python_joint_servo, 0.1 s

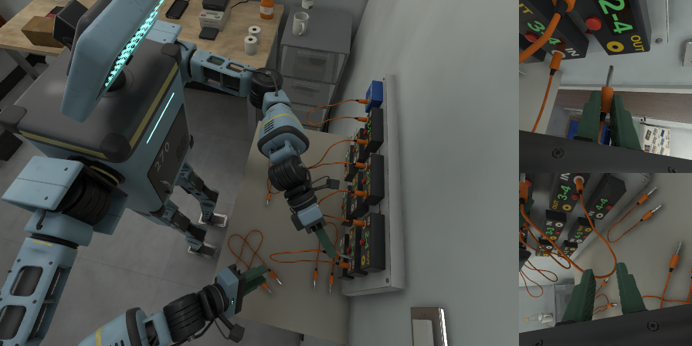R joints 108 87 -113 126 91 -18 51, 440 -293 206, 65 59 -48, 2 -64 -76, 25. L joints 95 -3 -83 72 41 -42 114, 589 -210 289, 65 -63 -42, 0 -55 83, 13. Torso joints 511. Base. Camera 449 -366 896, -10 46 -88, 98 22 0
right.servo_j([1.892, 1.527, -1.968, 2.202, 1.585, -0.314, 0.893])
right.gripper.move(0.025)
left.servo_j([1.650, -0.045, -1.449, 1.254, 0.723, -0.727, 1.988])
left.gripper.move(0.013)
torso.move(0.511)
base.move(0.000, 0.000, 0.000)

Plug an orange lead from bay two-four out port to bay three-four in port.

right.servo_j([1.894, 1.530, -1.966, 2.205, 1.584, -0.315, 0.893])
left.servo_j([1.675, -0.069, -1.472, 1.149, 0.811, -0.655, 1.908])
left.gripper.move(0.000)
